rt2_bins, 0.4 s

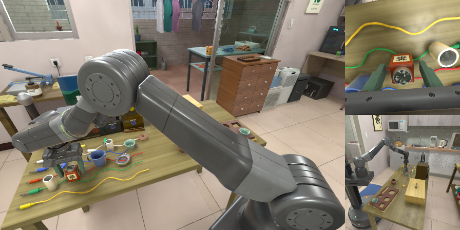R 639 370 37, 0 0 -100, 37 93 0, 63. Base. Camera 71 342 574, 65 -54 -54, -63 -77 1

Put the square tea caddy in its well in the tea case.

0 128 128 128 128 128 128 171 128 128 128
